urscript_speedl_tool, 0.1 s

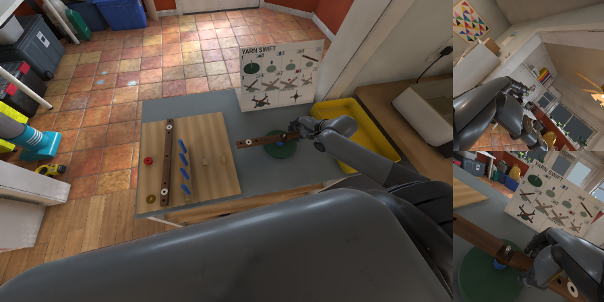R 311 620 423, -16 99 3, -18 -6 98, 40, tips 17 18 124, 26 74 124, 6 75 125, -15 75 121. L -537 5 204, -10 -1 100, 97 24 10, 96, tips 17 13 122, 29 -106 123, 6 -107 125, -18 -107 121. Base. Head -13 62. Camera 698, 0 88 48, 100 0 0

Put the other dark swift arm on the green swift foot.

speedl(in_tool([0.004, 0.002, -0.024, 0.00, 0.00, 0.00]), a=5) # right
rq_move(147) # right
set_thumb([0.000, -0.011, 0.000]) # right
set_index([-0.005, 0.020, 0.000]) # right
set_middle([0.000, 0.000, 0.000]) # right
set_ring([0.005, 0.021, 0.000]) # right
speedl(in_tool([0.000, 0.000, 0.000, 0.00, 0.00, 0.00]), a=5) # left
rq_move(0) # left
set_thumb([0.000, 0.000, 0.000]) # left
set_index([0.000, 0.000, 0.000]) # left
set_middle([0.000, 0.000, 0.000]) # left
set_ring([0.000, 0.000, 0.000]) # left
set_base([0.000, 0.000, 0.00])
set_head([0.00, 0.00])
